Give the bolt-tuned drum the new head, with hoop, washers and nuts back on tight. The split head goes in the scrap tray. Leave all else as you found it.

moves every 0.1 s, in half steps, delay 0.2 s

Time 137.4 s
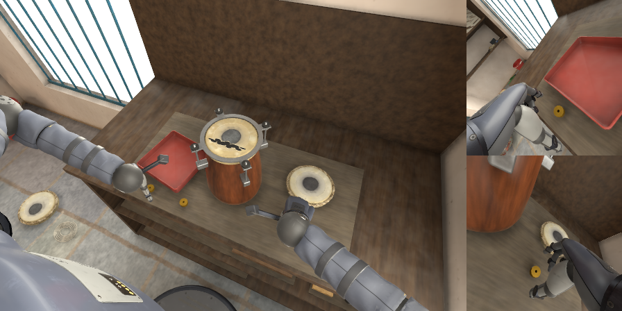C553 R536681326500600500540500592061t515497625i519599626m505546594r490540566l478539559e572610240 L419681359500600499559499419070t515512623i516398625m506456574r490460566l479461560e366596356

Rm500500496
Rt500499500
R499488504t500514502i499486502 L502488498500502500500t500487501i500507500e503488505
R500466512t501517499i500483500 L508464499500504500500t500484500i500512500
R501444522t500516496 L516440500500506500500t499485497
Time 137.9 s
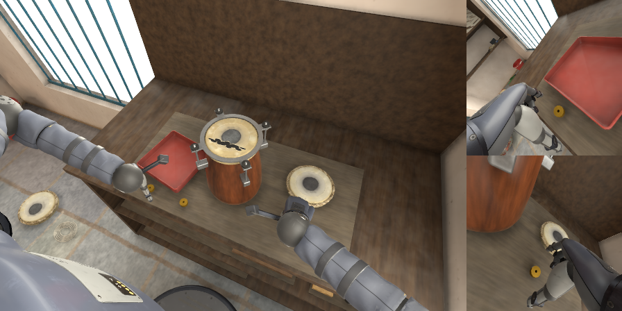C553 R536681326500600500540500592071t515488623i515605624m506544575r490540566l478539559e572610240 L419681358500600499559499419069t515512623i516398625m506456574r490460566l479461560e366596356

R499434530t500511490i500488487 L522428499500506500500t499488490i499511489
R497428536500502500500t501511484i501488483 L529424498500508500500t500488484i500513482e513466510
R494426538t501511487i501490486 L535424497500508500500t501490486i501511484
R492428539t500507494i500497497e504474541 L539426498500508500500t501491492i501509492
R492430541i500499500m500500499r500500499l501500499 L543428496500508500500t500497498i500500502m500500499
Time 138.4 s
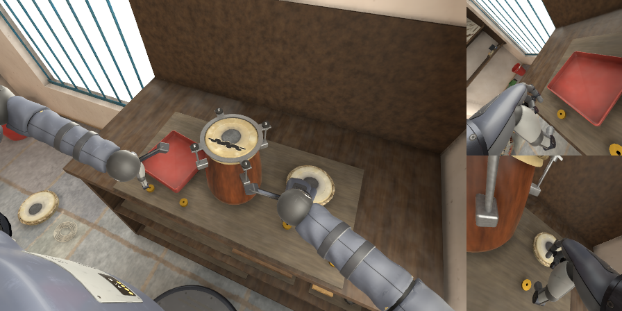C553 R535665334500600500541500591033t516513611i516578611m506544575r490540566l478539559e573606245 L424664358501600499554499416033t516487612i515421612m506456574r490460566l479461560e366588358

R490430541t500503499i500498499m500500499r500501500l501500500 L547430497500508500500t500499499i500502500m501500500
R489430543t500502498m501500500r500501500 L551434498500508500500t500499499i500502498m501500500e546464515
R487432543m500500501r500500501 L553436496500508500500t500495498i501507496m500500499r500499499l500500499e554446516
R485434544500502500500i500497499m500500501r500499500 L557438497500510500500t500499500i500502500m499500500r500499500l500499500
R485436546t501504499i501494498m500500498r500500498l500500498 L559440497500510500500t500499500i500502500e564420508
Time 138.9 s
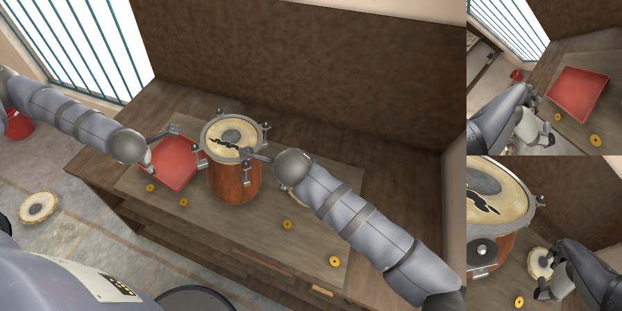C553 R532646345500600500541500591025t516520607i516575608m507544574r490541566l479539559e573600256 L437646358501600500548499412025t516481606i516426607m507456574r490460566l479461560e375580362

R482436550t500499500i500499500m500500499r500500499l500499500 L561444497500508500500t501496499i501504499m500500498r500500498l500500498e573406501
R482438552t500504499i500497499m500500499r500500499l500500499 L563446496500506500500t500501500i500501500m500500501r500501500l500501500e570410494
R480442554t500499501i500500501m500500501r500500501l500500501 L566450494500508500500t501500501i500498501m500500501e562436491
R475450557t500503500i500496499m500500499r500500499l500500499 L569454496500508500500t500501501e560460491
R470462562t501499501i500502501m500500501r500500501l500500501 L573462497500508500500e560474491
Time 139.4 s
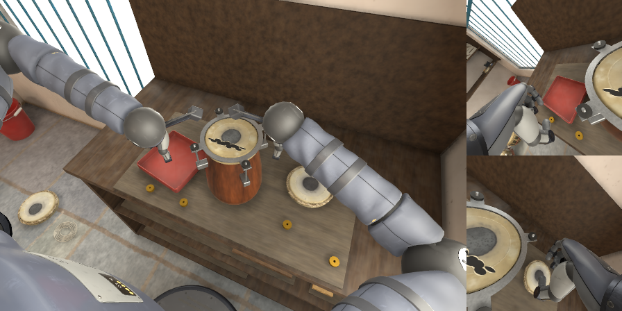C553 R528629358499600500542500591020t516522606i517571607m506544573r490540565l479539559e569595270 L453631357500600500541500409020t516478606i517431607m506456573r490460565l478461559e392560364

R470480562500502498500t500499500 L571476497500508500500e561466487
R471502554 L561496497500508500500e557474486
R478514535t500499500 L543506496500506500500e540490492
R489510517 L521506497
hold
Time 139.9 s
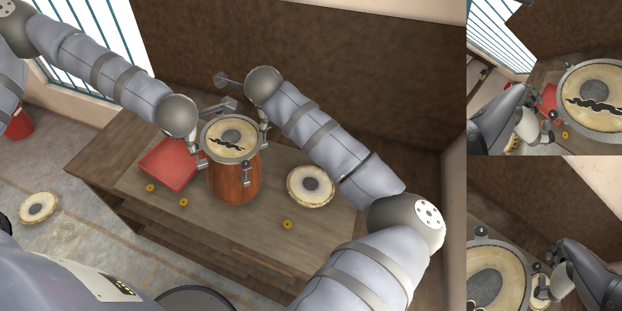C553 R521624373500600499543500590022t516521606i517572608m506544574r490540566l478539559e559590286 L471625356499600500534500406021t517478606i517428608m506456574r490460566l478461559e408550361

hold
R498500498
hold
R500502500t500503500i500497500 L500502500t500497500i500503500
R500510500t500505500i500495500 L500510500t500495500i500505500
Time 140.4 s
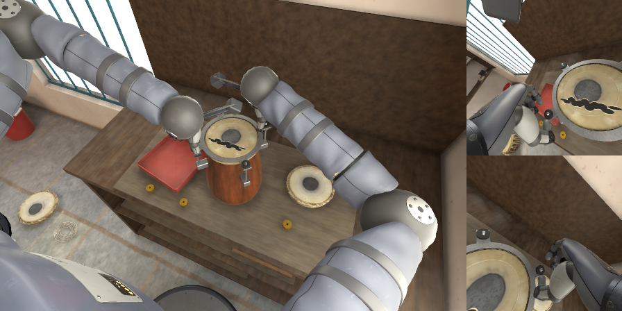C553 R520625374500600500543500590022t517521606i517572608m506544574r490540566l478539559e558591287 L472625356500600500534500406021t517478606i517428608m506456574r490460566l478461559e411551360

R500522500i500495500 L498520500i500505500
R502524500t501503500i501495500 L498522502t501497500i501505500
R502520500i501495500 L500518502i501505500
Rt501502500i501495500 L500512500t501498500i501505500
R500504498t500502500i500495500 Lt500498500i500505500
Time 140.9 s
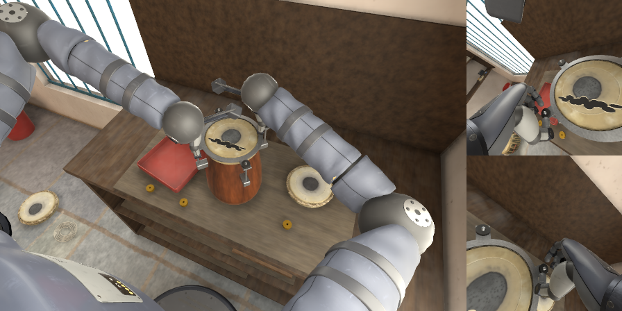C553 R520629374500600500543500590014t517526606i518566608m506544574r490540566l478539559e558593287 L472629356500600500534500406013t517473607i518434608m506456574r490460566l478461559e411553361

Rt500503500i500495500 Lt500497500i500505500
Rt500504500i500495500 L500498500t500496500i500505500
Rt500500499i500499499 Lt500500499i500502499
Rt500502498i501497497m500500498r500500498l501500499 Lt500498498i501503498m500500497r500499498l501499498
Rt500501499i501497498m500500497r500500497l501500497 Lt500497498i501504497r500500497
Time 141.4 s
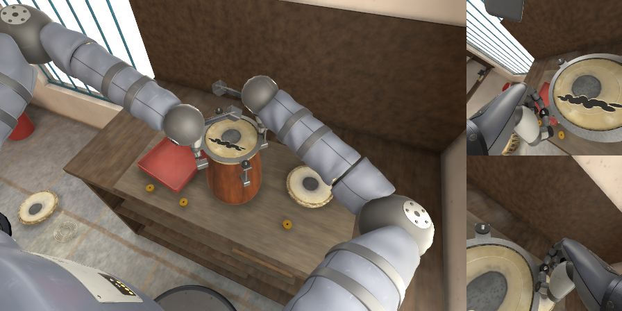C553 R520630374500600500543500590009t517529607i518561609m506544574r490540566l478539559e558593287 L472630356500600500534500406008t517471607i518439609m506456574r490460566l478461559e411554361

Rm500500497 Li501504498m500500497l501500497
Ri500497499m500500497r500500497 Lm500500497r500500497l500500498
Rm500500497r500501498l500501498 Lm500500497
R500498500r500501498 Lr500499498l500499499
R500490500 L500490500l500499499
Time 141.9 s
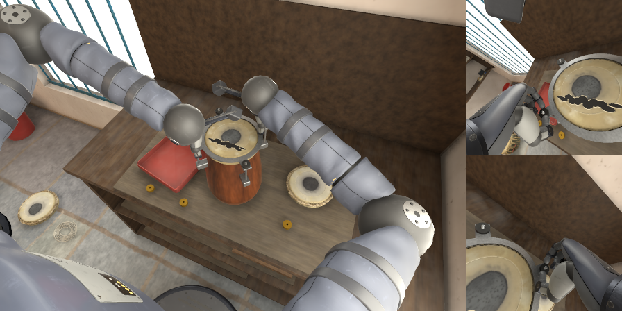C553 R520630374500600500543500590009t518529607i518562608m506544570r490540562l479539557e558593287 L472630356500600500534500406008t518470607i518438609m506456570r490460562l479461556e411554361

R500478500 L500478500
R501466494 L494468499
R502464484 L486468502
R509480457 L456490509500502500500e453488503
R515504427e540502448 L427520517e426502509
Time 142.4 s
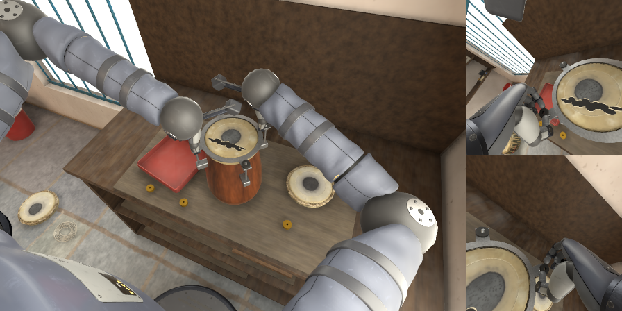C553 R520625373500600500543500590009t518529607i518561608m506544569r490541561l479540555e558592287 L471625356500600500534500406008t518470607i518438609m506456568r490459561l479460555e410552361

R515538417 L412552521500504500500e417522512
R510564421 L410574521e419538512
R503584430498500502500 L412588521500502500500e424546509
R501590438 L416592520500502500500e424548505
R499594441 L418594520500504500500e423566498
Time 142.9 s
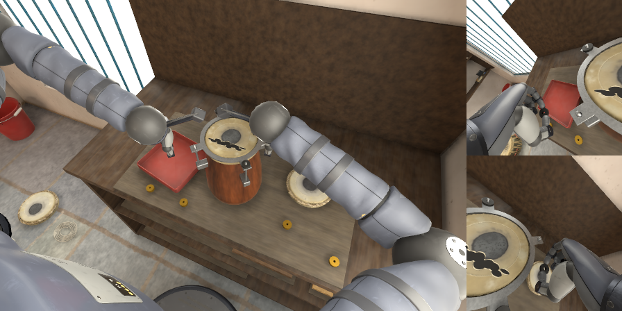C553 R523632355500600500543500590009t518529607i518561608m506544569r490541561l479540555e567594274 L451636361500600500531500405008t518470607i518438609m506456568r490459561l479460555e393554363

R497594443 L418592518i501505498m500500499r499499499e408584492
R496596445e500522472 L418592518500502500500t500497498l500500499e398598478
R494598446e499540453 L416594520500502500500m500500498e404586469
R493596450e491550452 L416594520502504500500e413570460
R493600452e488546458 L418592518t500498499m500499500e422556456
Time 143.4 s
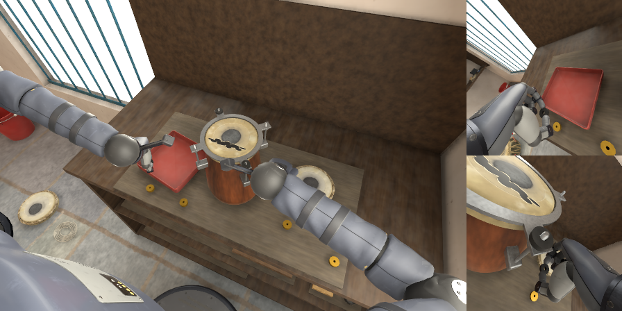C553 R523658339500600500543500590009t518529607i518561608m506544569r490541561l479540555e570604261 L430661365500600499529499404008t518470607i518438609m506456568r490459560l478460554e370574361

R491602456e489540468 L418592518502502500500m500500501e432548455
R488600460e484540473 L420590520500502500500i500506497
R486590470e483538481 L431580518500504500500t500497498m500500499e458530467
R487576480e481532489 L445568514r500500499e472528473
R491554491e486524496 L469550507
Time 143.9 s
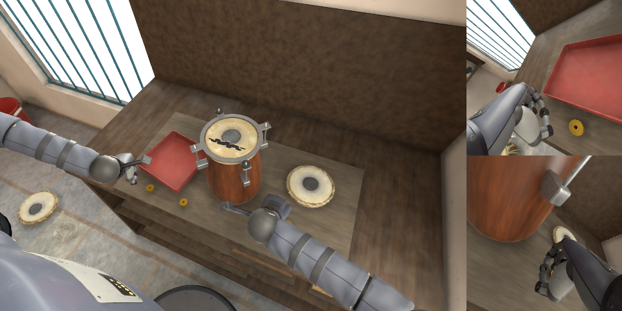C553 R520684328500600499543501590009t518529607i518561608m506544569r490541561l479540555e567616250 L408685371500600499526499403008t518470607i518438609m506456567r490458560l478460554e351588350

R499534496e490514498 L491532503
R502518498e496506499 L502514500t499498498
L502504498i501505498m500500501
Lr500500501
Ll501500501
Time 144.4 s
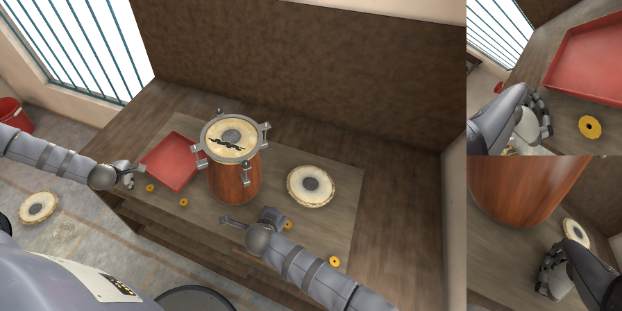C553 R519695326500600500543501590009t518529607i518561608m506544569r490541561l479540555e564621249 L402695372500600500525500403008t518470607i518438609m506456566r490459559l478460554e348593347

Lt500499499i501504498m500500501
R500500502500498500500i500499500 L500500500500498500500i500502500m501500500l501500500
R500500502500496500500t500499500i500501500 L500500500500494500500t500501500i500499500m500500499r500500499l500500499
R500500500500496500500t500498500i500502500 Lt500502500i500498500m500500499
R500498500t500496500i500504500 L500500500t500504500i500496500
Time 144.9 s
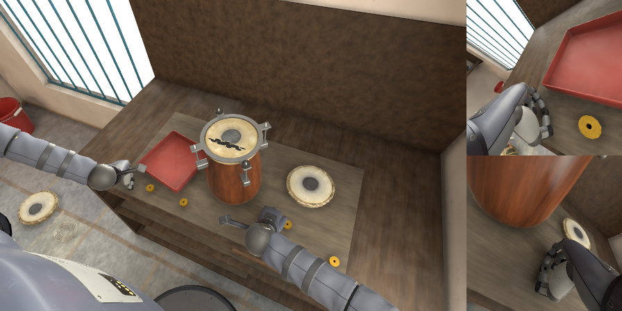C553 R519695326500600500542500591009t518529607i518562608m506544569r490541561l479540555e564621249 L402695372500600500526500404008t518470607i518438609m507456567r490459560l479460554e348593347

R500496500t499495500i499505500 L500496500t499505500i499495500
R500492500t499493500i499509500m500500502r500500502l500500502 L500492500t499508501i498489500m500500503r500500502l500500502
R500476500t499496500m500500504 L502474502t499505500i499492499m500501505r500502503l501502503
R500456500m500500504 L506456501i499495499m500500506r500502503l501502503
R500436500m500500503r500500502l500500502 L525436506500504500500i500500499r500501503l501501503
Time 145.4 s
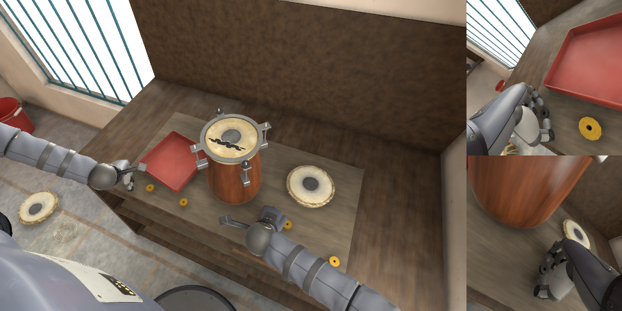C553 R519694326500600499541501591020t517522607i517569608m506543570r490541562l479540556e564620249 L402694372500600500528500404020t517478607i517429609m506456568r490459560l478460555e348593347

R500426498m500500502e518470503 L550420514500510500500m500500503e504470511
R500420500r500500502e519466505 L570412521500514500500r500500502e519468521
R500416502r500500502l500499501e517466507 L582410521500516500500r500500502l500500501e528470527
R500414502e515468510 L586410519500516500500l500500501e536470528
R498414502500502500500e514468512 L586410519500516500500r500499501e544470531
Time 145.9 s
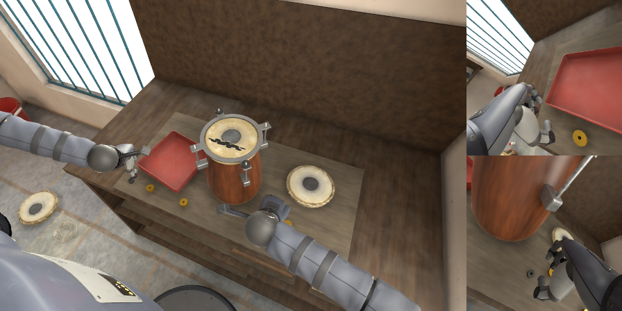C553 R519675326500600500541500591022t516521607i517572608m506543574r490541565l478540558e568614249 L414674375500600500521500402022t517479607i517427607m506457574r490461564l479461558e348587348

R498414502 L588412520500514500500r500499501e550470532
R497414504 L590414518500514500500e556464533
R495416505 L592418518500516500500
R493414507 L594420518500516500500
R490414511 L596422519500514500500
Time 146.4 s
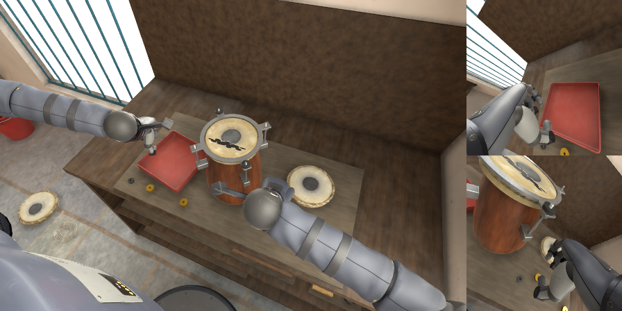C553 R518652326500600500542500591022t516521607i517572608m506543574r490541566l478539559e572605252 L437651380500600500507500400022t517479607i517427607m506457574r490460566l479461559e360578357

R488416512500502500500 L599424517500514500500
R483422520e492466551 L603430518500516500500e580464520
R473430530 L606438518500516500500e583466515
R461450543 L611452517500514498500e590476510
R454472552 L609468515500514498500e592484504
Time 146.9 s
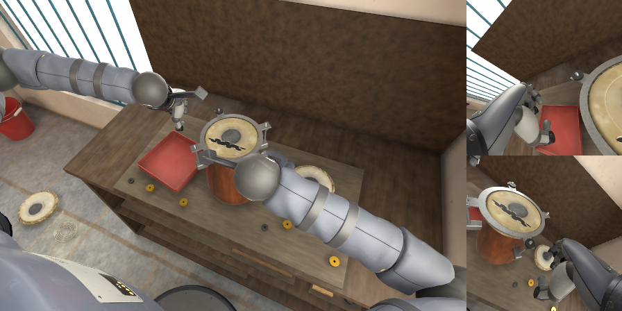C553 R515632329500600500542500591022t516521607i517572608m506543574r490541566l478539559e572598262 L461633385500600500494500400022t517479607i517427607m506457574r490460566l479461559e379569363

R459490546 L589482512500512498500e573498501
R471496534 L564492508500508500500e555500498
R483502516 L532502503
R493500503
hold
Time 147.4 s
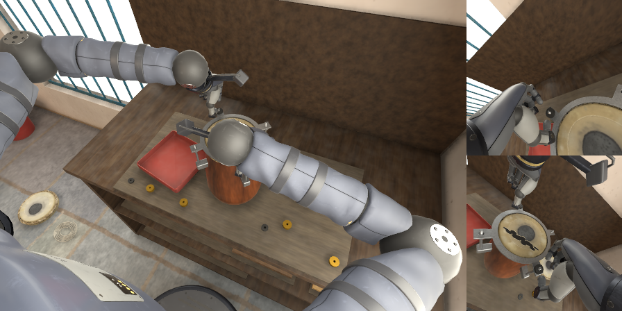C553 R506625340500600500543500591022t516521607i517572608m506543574r490541566l478539559e564595278 L486625389500600499483499401022t517479607i517427607m506457574r490460566l479461559e401566364

L498500500
R500502500t500504500i500496500 Lt500496499i500503500
R500512500t501505500i501495500 L500510500t500495499i500505500
R500522500i501495500 L500522500500502498500
R500522500500502500500i501495500 L500524500t500497500i500505500
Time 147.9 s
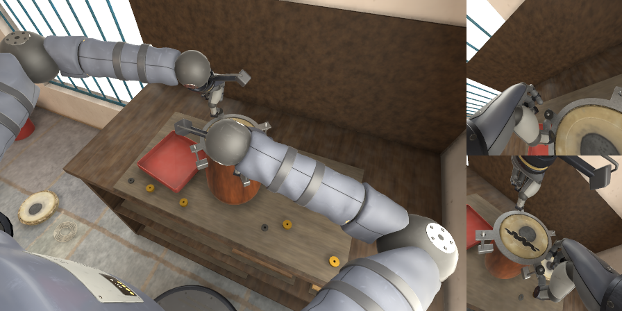C553 R505625341500600500542500591019t516523607i517570608m506543574r490541566l478539559e563595279 L487625389500600500482500402019t517477606i517429607m506457574r490460566l479461559e402566364

R500518500t500502500i500495500 L498518500i500505500
R500510500t500502500i500495500 L500510500i501505500
R500504500t500503500i500495500 L500504500t501498500i501505500
Rt500503500i500495500 Lt501497500i501505500
Rt500504500i501495500 Lt500496500i500505500
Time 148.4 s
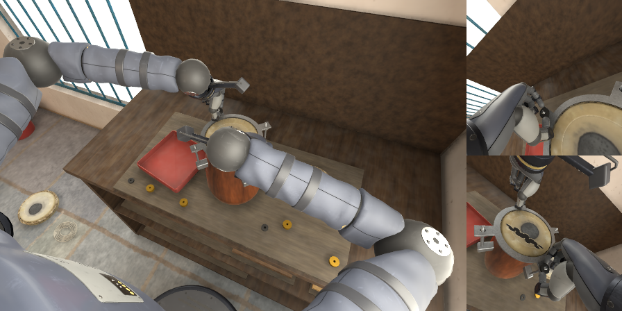C553 R505630341500600500543500590011t517527607i518563608m506543574r490541566l478539559e563598278 L487630389501600500482500402011t517473606i518436608m506457574r490460566l479461559e402569365

Rt500500499i500498499l501500500 Lt500498500i499500500
Rt501503498i501497497m500500498r500500498l501500498 Lt500499499i500502499m500500499r500500499
Rm500500497r500500497 Lt500498498m500500497r500500497l501499498
Rt500504499i501495498m500500497l500500497 Lt501497499i501505498
Rm500500497r500500497 Lm500500497r500500497l501500497
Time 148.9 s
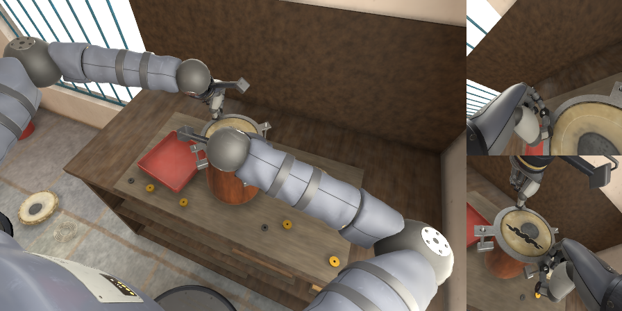C553 R505630341500600500543500590009t518529607i518561608m507543573r490541565l479539558e563598278 L487630389501600500482500402008t517471606i518439608m506457574r490460566l479461559e402569365

Rt499502499i500495499m500500497r500500497l500501498 Lm500500497r500500497l500500498
R500500500m500500497 L500500500m500500497l500500498
R500490500i501495498r499501498 L500490500t500498498m500500497r500499497l500499498
R500480500 L500480500
R501470496 L496470497502498500500
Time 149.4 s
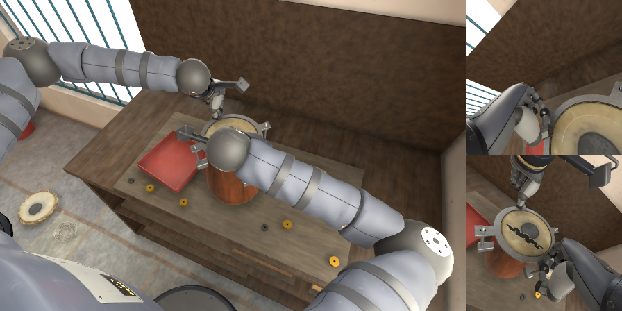C553 R505629341500600500543500590008t518529607i518562609m507544568r490541561l479540555e563598278 L487629389501600500482500402007t518470607i518439608m506457568r490460561l479461555e402569365

R500468490 L485466494500496500500
R499478467 L454470483500490500500
R498498447e514496478 L422480470500482500500e439482499
R498526437 L399500456500478500500e428488497
R497552441 L392516449500476500500
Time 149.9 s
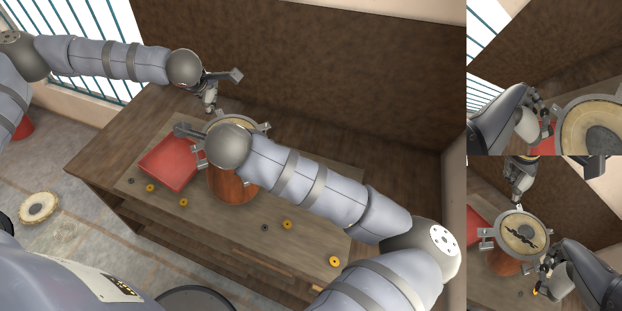C553 R505623336500600500543500590008t518529607i518562609m507543568r490541560l478540555e564595279 L481622386501600500487500401007t518470607i518439608m506457567r490459560l479460554e398565364

R497570451 L395534445500474502500
R500578464 L401548444498474502500
R500582472 L409562444498476502500e447528492
R498584475 L416572443498476502500e461536492
R499586482 L424582444500474502500e474544496
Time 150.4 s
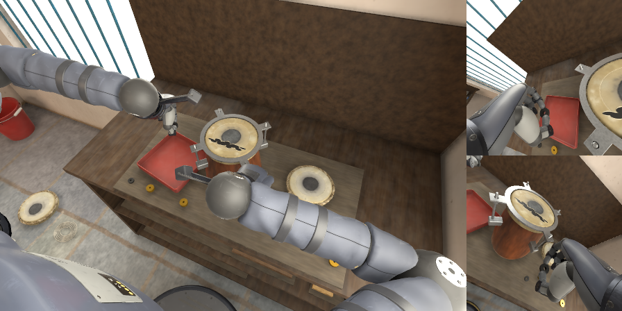C553 R504639323500600500543500590008t518529607i518562609m507543568r490541560l478540555e567602268 L454629372501600500509500400007t518470607i518439608m506457567r490459560l479460554e379567363

R498586488e497520479 L433590447500474502500e484552496
R499588492e493530477 L445600451500474500500e496560497
R501588496 L456606455500474500500e506564499
R500588498 L470612461500476502500
R500586502 L483614467500476502500
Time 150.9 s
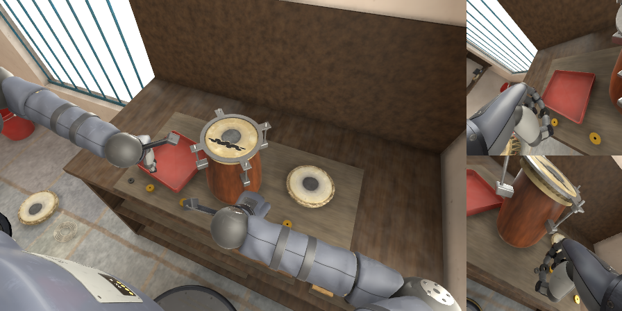C553 R504662320500600500543500590008t518529607i518562609m507543568r490541560l478540555e566611261 L436653358501600500532500405007t518470607i518439608m506457567r490459560l479460554e372579361

R499588506 L500618476500474500500e542580492
R498586510 L513618484500476500500t499498498m500499499l500499499e550576489
R498578510i501495497 L520604491500480500500e547566487
R501564508500500500500i501494497l500500499 L519584495500484500500e537554485
R499546504 L512556500e524534489
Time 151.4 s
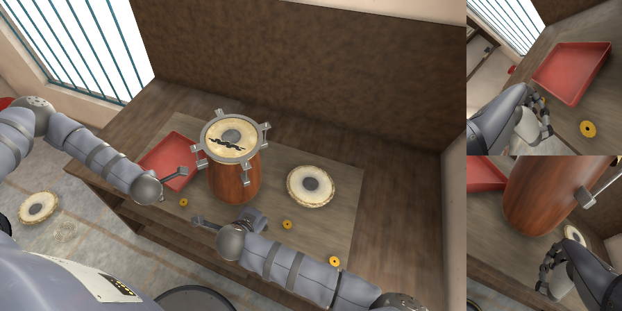C553 R504686321500600500543500590008t518529607i518562609m507543568r490541560l478540555e562621257 L435684351500600500552500415007t518470607i518439608m506456567r490459559l479459554e381600360

R498530502m500501499r500500499 L504534501
R500514500i501495497 L500514500
Ri501495498
Rm500500501r500500501
R500502500l501500501
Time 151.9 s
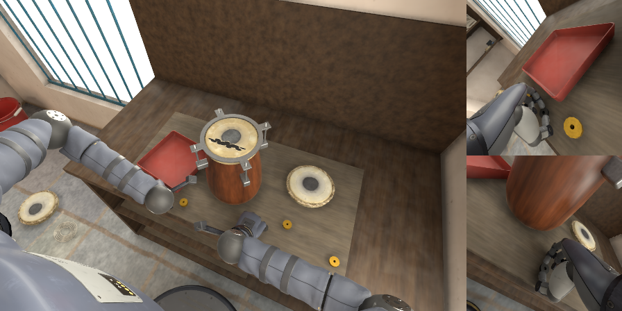C553 R504695322500600500543500590009t518529607i518562609m507544567r490541559l478540554e559624257 L437695351500600501557501418008t518470606i518439608m506456566r490459559l478459553e387609357

Ri500496498 Lt499499499i501504498
R500502500500498500500t500501499i500498499m500500499r500500499l501500500 L498502498498498500500i500502500
R500502500500494500500t500499500i500501500r500500499l500500499 L500502498498494500500t500501500i500499500
R502500500t500498500i500502500 L500500500t500502500i500498500
Rt500496501i500504500 Lt500504500i500497500
R500496500t500495500i500505500 L500496500t500505501i499496500
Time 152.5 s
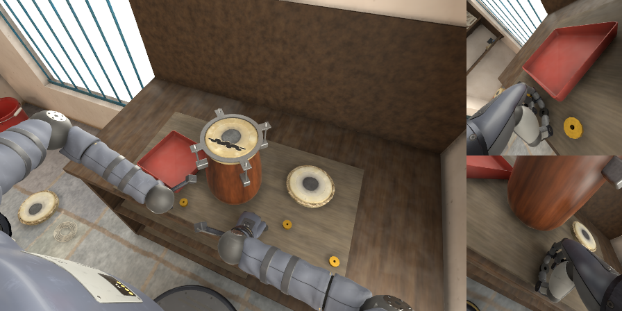C553 R504695322500600500541500591009t518529607i518562608m507544567r490541560l478540554e559624257 L437695351500600500559500419008t517470606i518438608m506456566r490459559l478459553e387609357

R500492500t499490500i499513500m500500503r500500502l500500502 L500490500t499510501i498488499m500501503r500500502l500501502
R500474500t497484506i497519506m500499505r500499504l500499504 L500474500t497515507i497481506m500501505l500501504
R503454496500498500500t497483513i497519515m500500505r500499504l501499504e516478502 L500454500t498517514i498481516m500500506l500500503
R514434478500492502500t498486514i498511513m500500504r500500504l501499503e537456483 L503436496503504496500t499514515i499488514m500500505r500500502l500500503
R529420456499484504500t500493509i500505508m500500503r500500502 L507422493503510492500i500494508
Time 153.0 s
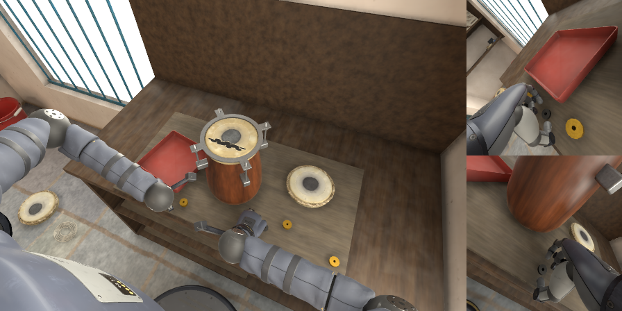C553 R504691322500600500541500591032t516515611i516579613m507544570r490540562l478540557e560623256 L437691351500600500559500419030t516484611i515421612m506457570r490459561l478460556e387608357

R537402455499478506500i500502502r500500502l500500501 L516414490505514493500i500498502r500500502e490458515
R539388468499474508500l500500501 L520410491505514493500t500501501m500500501r500500502e496454516
R537380494499474508500 L523410495505512491500i500499500l500501501e500452514
R532380515497474508500t500499500 L525412498503512490500r500500502
R527382536499474508500 L528414500503512492500
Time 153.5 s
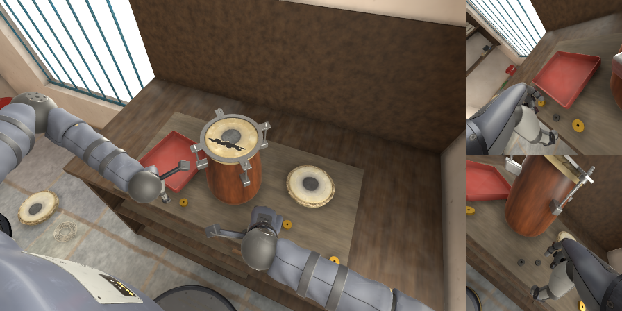C553 R512666313495600499524502597046t515505623i515589624m507544574r490540566l478539559e573606245 L440669349507600503551499414046t515495624i515411624m506457574r490459564l478460558e383598361

R523384550499476508500 L532414503505512493500r500501501l501500501
R521392564499476508500 L536416503505512493500r500501501e517454509
R517400575501474508500 L540418506505510495500
R512412591501474508500 L545420509503508494500e529444508
R507424600501476508500e491468569 L549422510503508496500e539418510
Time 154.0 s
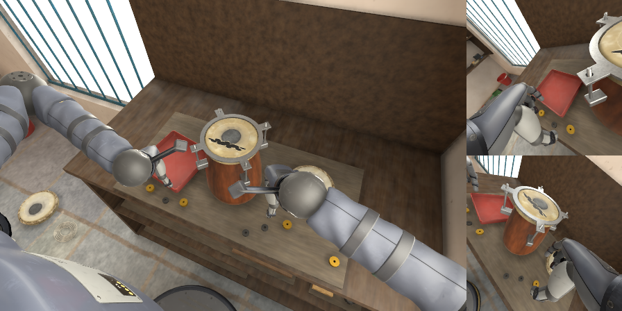C553 R518636326489599497501503600047t515504623i515589624m507544574r490540566l478539560e579586242 L449646350515599507541500409047t515496624i515411624m506457574r490460566l479461560e385587363

R501440611501476508500 L555426512503506496500e546406503
R498456617503476507500 L560432515503506496500e545414497
R492480618503476507500 L566444518e543432494
R488500616503476509500 L568456520500502498500e546452493
R487514595503482507500 L558472517500502498500
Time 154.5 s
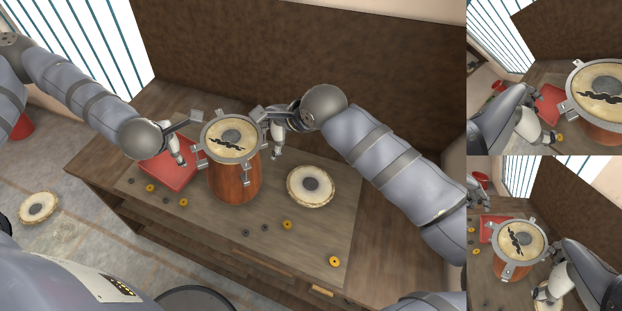C553 R519619354484598495478501598048t515504623i515589624m507544574r490540566l478539560e575579262 L464627353518598508535501406047t515496624i515411624m506457574r490460566l479461560e395566365

R490518565503488505500 L545486513
R495514532 L525494506
R499506508502498500500
hold
L498500500
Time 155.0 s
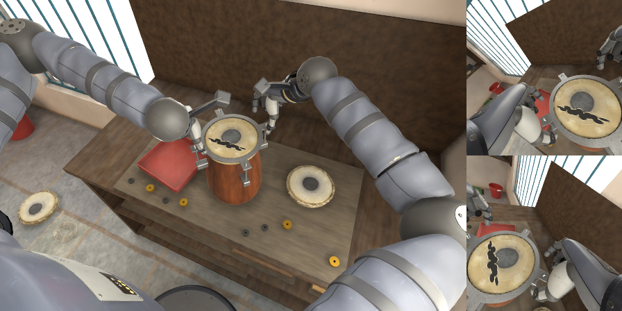C553 R516621372480598494466499594048t515504623i515589624m507544574r490540566l478539560e566582279 L476621357519598508534501406047t515496624i515411624m506457574r490460566l479461560e404560363

R500502500
hold
hold
R500502500 L500500500
hold
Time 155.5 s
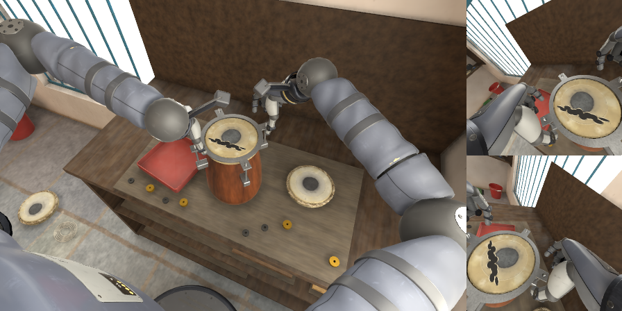C553 R516621372480598494466498594048t515504623i515589624m507544574r490540566l478539560e566583279 L475621357519598508534501406047t515496624i515411624m506457574r490460566l479461560e404560363

hold
hold
R502516500 L500520500
R502534498500500498500 L500538500
R502540498 L500542498
R500534500 L500532500
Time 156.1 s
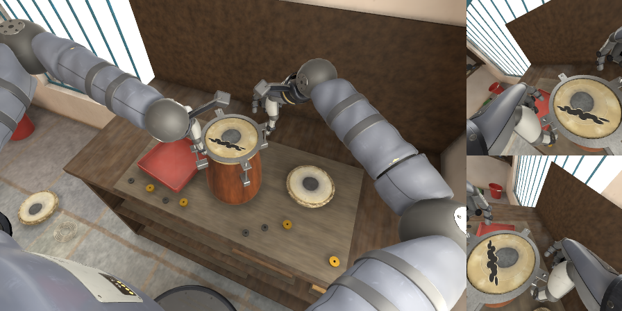C553 R516623372480598494466498594048t515504623i515589624m507544574r490540566l478539560e566583279 L475623357519598508534501406047t515496624i515411624m506457574r490460566l479461560e404561363

R496520499 L502518500
R492506497 L506506503
R491498495 L508500503
R491498495 L510500502
R490500497 L510500502
